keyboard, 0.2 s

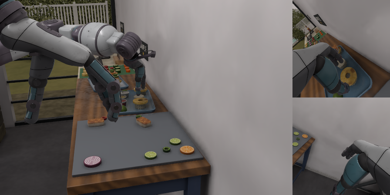R -139 184 466, 1 100 0, 100 -1 9, 119, tips 21 -14 152, 30 130 154, 6 130 155. L -46 391 1261, 0 100 1, -9 1 -100, 73, tips 22 -11 153, 34 -104 155, 9 -105 154. Camera 496, -1 33 94, 100 3 0

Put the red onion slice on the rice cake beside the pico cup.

L> a4 r20 s15 e9 x4 index 0 -1 0
